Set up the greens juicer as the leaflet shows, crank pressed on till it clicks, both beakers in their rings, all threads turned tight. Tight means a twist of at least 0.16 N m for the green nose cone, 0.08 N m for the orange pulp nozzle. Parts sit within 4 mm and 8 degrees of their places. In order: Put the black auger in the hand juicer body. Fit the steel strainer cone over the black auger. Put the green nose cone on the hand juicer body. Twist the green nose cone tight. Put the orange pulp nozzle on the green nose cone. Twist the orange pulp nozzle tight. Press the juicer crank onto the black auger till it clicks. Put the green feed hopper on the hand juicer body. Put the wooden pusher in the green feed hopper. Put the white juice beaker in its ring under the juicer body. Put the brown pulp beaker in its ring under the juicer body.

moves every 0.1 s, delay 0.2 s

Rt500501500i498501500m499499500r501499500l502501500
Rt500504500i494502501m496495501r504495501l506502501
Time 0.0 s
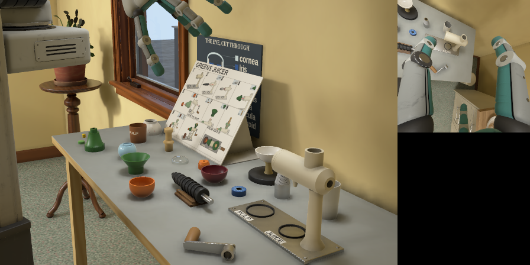C516 R495523476565576500488511401158t500410647i585472647m553573647r447573647l415472647e402407530

Rt500527507i481506505m493490503r507490503l519506505
Rt500531507i481506505m492489503r508489503l519506505
Rt500531505i481506504m493490502r507490502l519506504
Rt500535499i481506502m494492501r506492501l519506502
Rt500537493i481506501m495493500r505493500l519506501
Rt500537488i484505500m496494500r504494500l516505500
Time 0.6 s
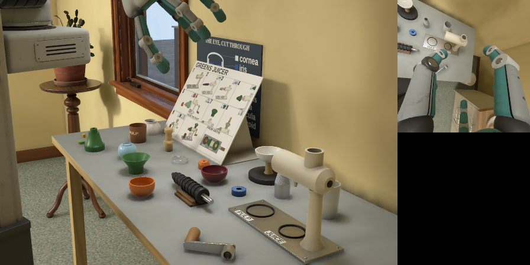C516 R495523476565576500488511401125t500440654i566478652m544561650r456561650l434478652e402407530

Rt500534482i488504498m496494499r504494499l512504498
Rt500530479i492503498m496495499r504495499l508503498
Rt500524483i494502498m496495499r504495499l506502498
Rt500519486i494502497m496495498r504495498l506502497
Rt500516487i494502497m497495498r503495498l506502497
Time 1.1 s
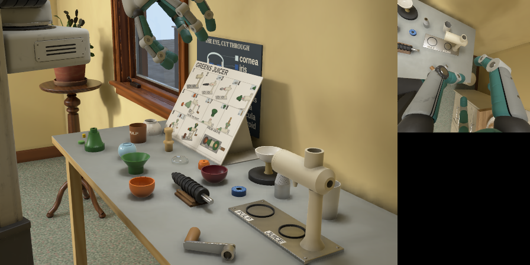C516 R495523476565576500488511401072t500495635i544486651m538552649r462552649l456486651e402407530

Rt500515486i494502497m497496498r503496498l506502497
R500501500t500514480
R500505500t500509483e500505500
R500510500e500510500
R500514501t500502495e499515501
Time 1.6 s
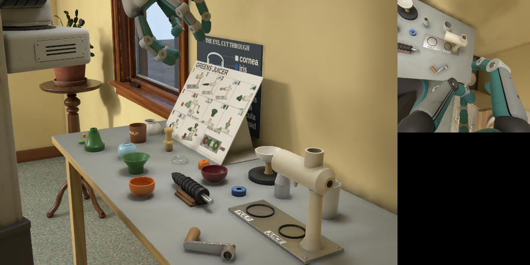C516 R495524476565576500488511401073t500523612i536488647m533545647r467545647l464488647e402407530

R501518501e500518500
R501522500e502520498
R500525500e503520497
R500524500e502520498
R500521500e500521500
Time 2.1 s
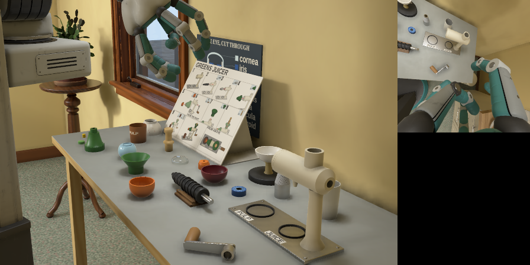C516 R495532476565576500488511401077t500528600i535489647m532545646r468545646l465489647e402416529

R501519500e499521501
R500520500e499521501
R500521500e500521500
R500521500e500521500
R501520500e500521501
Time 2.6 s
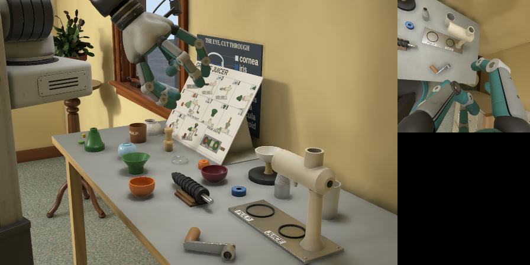C516 R495545476565576500488511401077t500528600i535489647m532545646r468545646l465489647e403427529

R501520501e500521500
R500520501e499520501
R500521500e500520500
R500520500e500521500
R500520500e500521500
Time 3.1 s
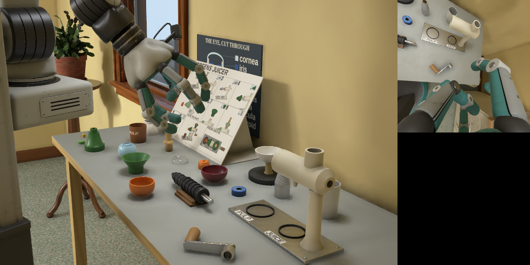C516 R495556476565576500488511401077t500528600i535489647m532545646r468545646l465489647e403438529

R500520500e500521500
R500520500e500521500
R500520500e499521501
R500520500e499521501
R501520501e500521500
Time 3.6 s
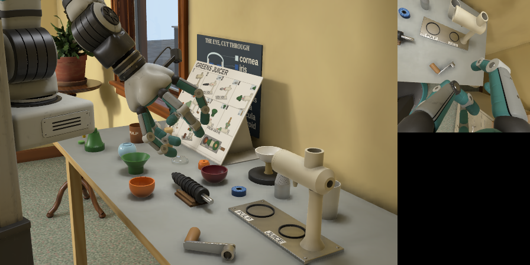C516 R495566476565576500488511401077t500528600i535489647m532545646r468545646l465489647e403450529

R501520501e500520500
R500520500e500520500
R500520500e500520500
R500517500e498520502
R500513500e496519504
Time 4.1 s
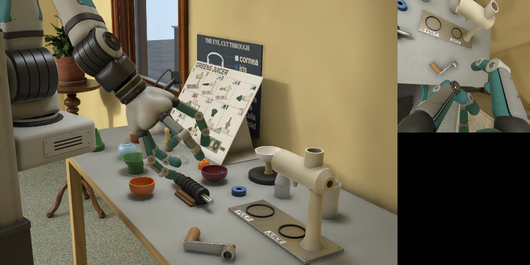C516 R495578476565576500488511401077t500528600i535489647m532545646r468545646l465489647e403461529

R500507500e497513503
hold
hold
hold
hold
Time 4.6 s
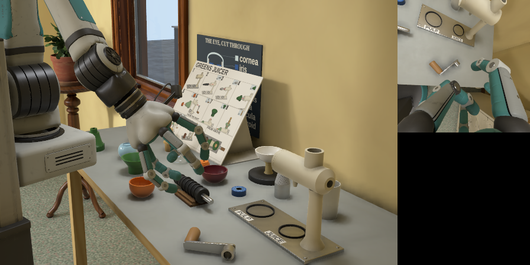C516 R495584476565576500488511401077t500528600i535489647m532545646r468545646l465489647e401469530

hold
R501504511501497503500
R501507523502494507500
R502509535502492510500
R502510544502490511500
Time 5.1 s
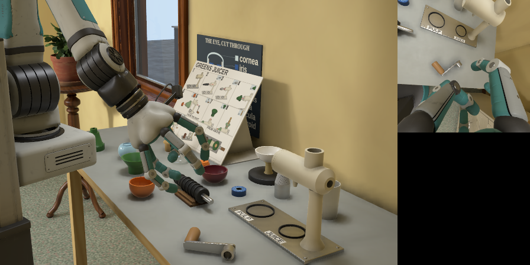C516 R495585479562578503490511401077t500528600i535489647m532545646r468545646l465489647e401468530

R500511549501488512500
R499510550501487512500
R498510550500487511500
R498510550499487511500
R498510550498486510500
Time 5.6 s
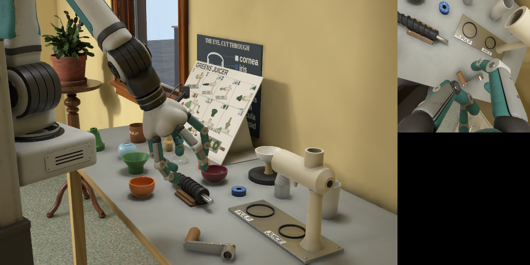C516 R494591504543589515508512401077t500528600i535489647m532545646r468545646l465489647e400468531

R498510550497486510500
R497511551496486510500
R498512551495487510500
R499514550494487509500
R499516549493488509500
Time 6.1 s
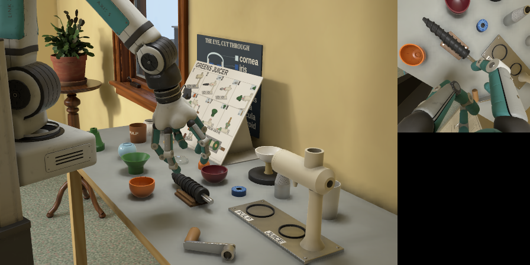C516 R491597532520597516531509405077t500528600i535489647m532545646r468545646l465489647e403468529

R499518547492490509500
R499519542492491508500
R498517532494494506500
R497514522496497504500
R498507510
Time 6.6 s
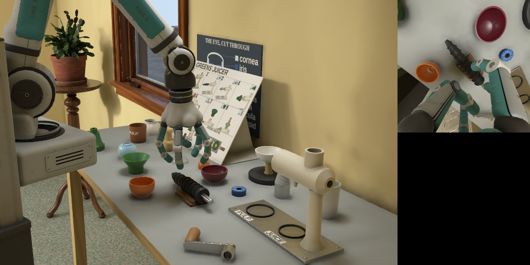C516 R490607556503600502548501412077t500528600i535489647m532545646r468545646l465489647e419470534

R499502502
R499499499501500500500
hold
R500501499
R500509499
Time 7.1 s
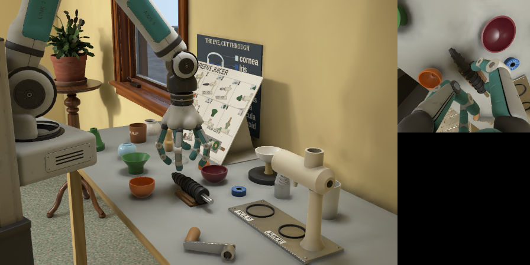C516 R489610561500600500549500413077t500528600i535489647m532545646r468545646l465489647e425472537

R500518499
R500524499500500501500
R500525499
R500522499
R500517499
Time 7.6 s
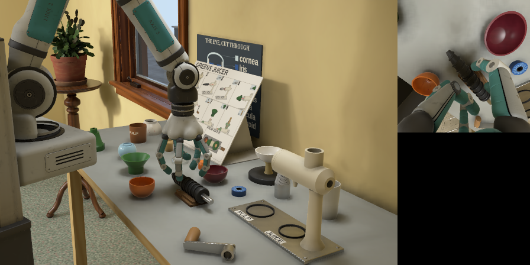C516 R489618560499600500549500413077t500528600i535489647m532545646r468545646l465489647e430474539

R499509499
R499503499
hold
hold
hold
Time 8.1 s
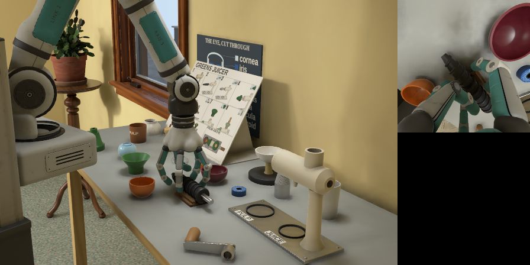C516 R489624560499600500549500413077t500528600i535489647m532545646r468545646l465489647e437476542

hold
R500499499
hold
hold
R499499499
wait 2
Ri492502501m493490501r507490501l508502501
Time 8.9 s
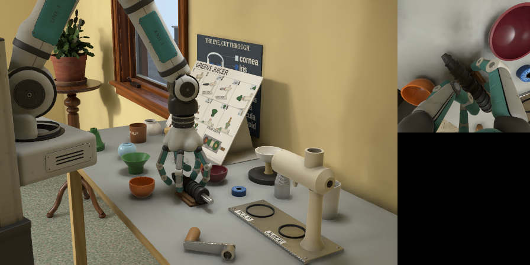C516 R489624560499600500549500413077t500528600i535489647m532545646r468545646l465489647e437476541

Rm496494503r504494503
Ri492503501m496494503r504494503l508503501
Ri492503501m495494502r504494502l508503501
Ri492503500m495494502r505494502l508503500
Ri490503499m495494502r505493502l510503499
Ri489504497m495494502r505494502l511504497
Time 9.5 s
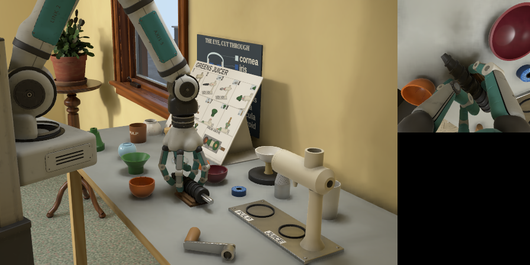C516 R489624560500600500549500413067t500528600i528491648m528539649r472539649l472491648e437476541

Ri488504497m494495502r506494502l512504497
Ri487504495m492493500r508493500l513504495
Rm491494499
Rr508495499l512503495
Ri487503495m492495499
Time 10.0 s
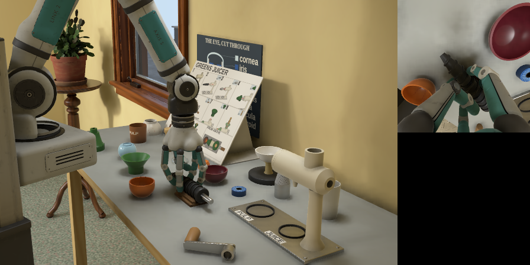C516 R489624560500600500549500413059t500528600i522494650m526534653r475533653l478493650e437476541

R500498499
R500489499
R499478499
R499474499
R499477499
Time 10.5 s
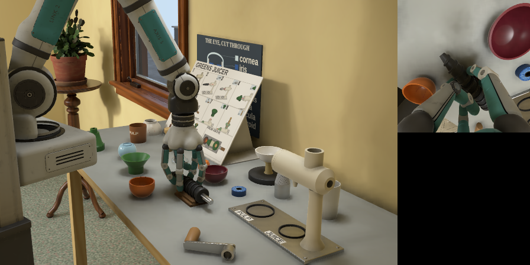C516 R489623560499600500549500413059t500528600i522493650m526534654r475532654l478493650e435476541

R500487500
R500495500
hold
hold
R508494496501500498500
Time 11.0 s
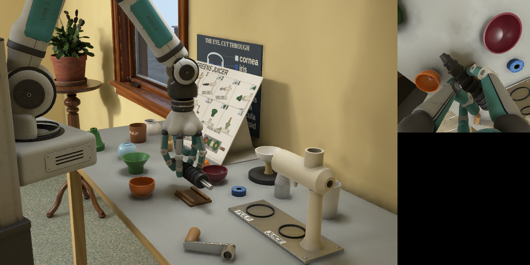C516 R489613560499600500549500413059t500528600i522493650m526534654r475532654l478493650e428473538

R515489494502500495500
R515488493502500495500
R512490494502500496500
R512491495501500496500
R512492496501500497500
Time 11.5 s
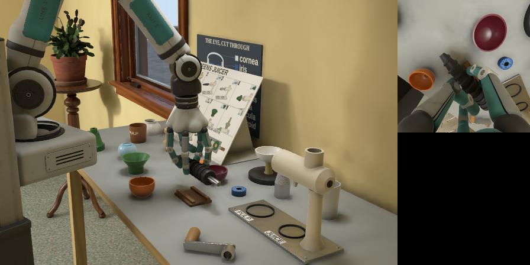C516 R494610559504600503549500413058t500528600i521494650m526533654r475532654l479494650e426472537

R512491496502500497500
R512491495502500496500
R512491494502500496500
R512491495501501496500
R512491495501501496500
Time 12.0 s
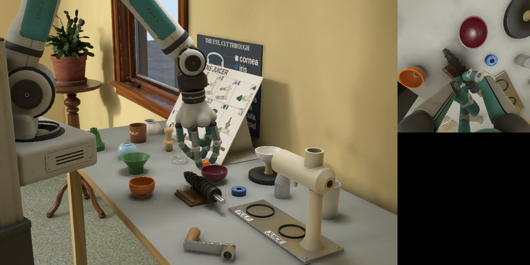C516 R501606556511599506549500413048t500528600i509497645m519529652r482528652l490496645e425471535

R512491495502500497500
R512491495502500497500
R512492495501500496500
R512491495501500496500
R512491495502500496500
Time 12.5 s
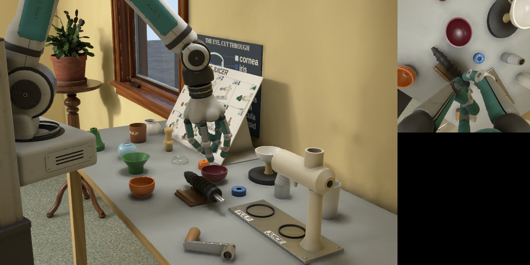C516 R508601554517598509549499413048t500528600i509497645m519529652r482528652l490496645e424471534

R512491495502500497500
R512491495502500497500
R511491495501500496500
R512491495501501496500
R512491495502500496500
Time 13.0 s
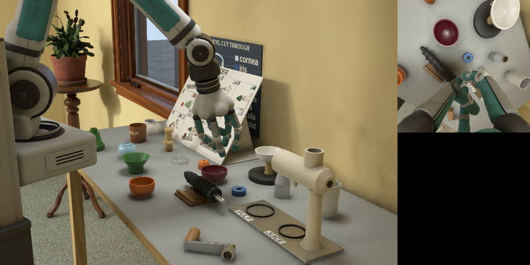C516 R515596552523597512549499413048t500528600i509497645m519529652r482528652l490496645e423471532

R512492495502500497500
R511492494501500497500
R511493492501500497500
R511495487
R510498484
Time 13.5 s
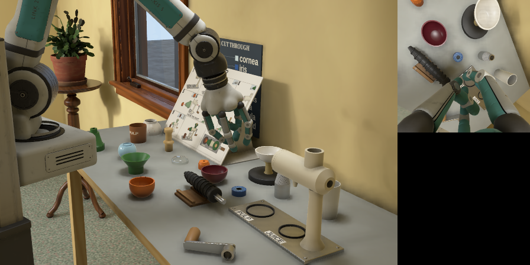C516 R522592550529595514548498412048t500528600i509497645m519529652r482528652l490496645e423471532

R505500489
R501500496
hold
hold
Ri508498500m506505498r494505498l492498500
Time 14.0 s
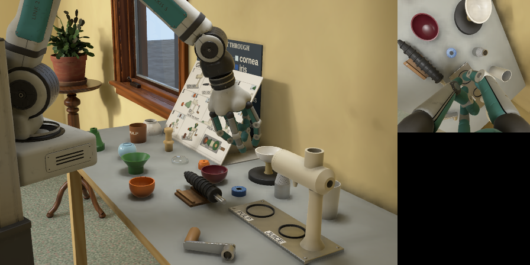C516 R526591544531594515548498412048t500528600i509497645m519529652r482528652l490496645e425471530

hold
Ri508498500m506505498r494505498l492498500
Ri508498500m505506498r495506498l492498500
Ri508497500m505506498r495506498l491497501
Ri509497501m505506498r495506498l490497501
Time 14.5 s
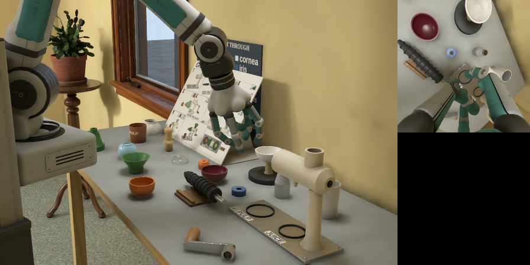C516 R526591544531594515548498412057t500528600i516495645m524534650r477532650l483494645e425471531

Ri511496502m505507498r495507498l489496502
Ri512496502m505507498r494508498l489496501
Rl492497501
hold
Ri503499500
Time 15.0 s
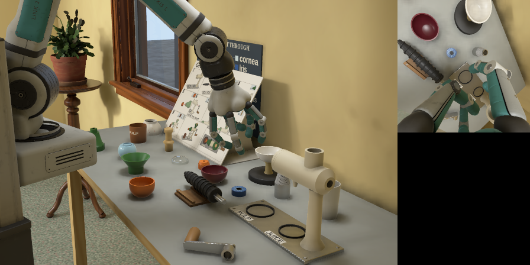C516 R526591544531594515548498412073t500528600i531490646m531543647r470542647l468490646e425471531

hold
R499500500
R492504503500501501500
R485508505499501502500
R484508506499500502500
R486507506499500502500
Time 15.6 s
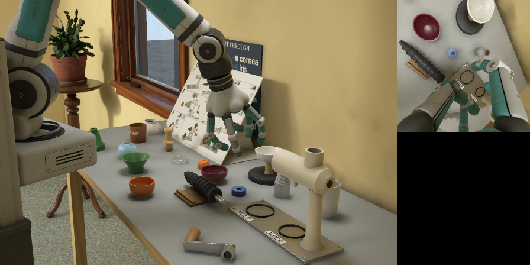C516 R525592545530594515548498412077t500528600i535489647m532545647r468545647l465489646e425471531

R487507505499500502500
R487507504500500502500
R487507504500500502500
R486507505499500502500
R486507505499500502500
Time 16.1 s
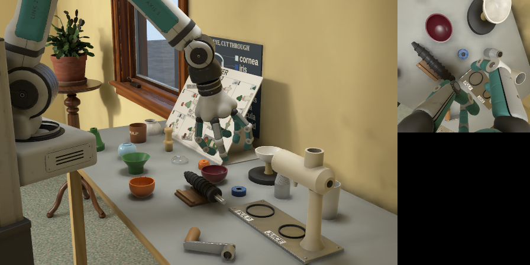C516 R516597548526596513548499412077t500528600i535489647m532545647r468545647l465489646e423471531

R486507505499501502500
R486508505499501503500
R486508505
R486508505500500502500
R487507505500500502500
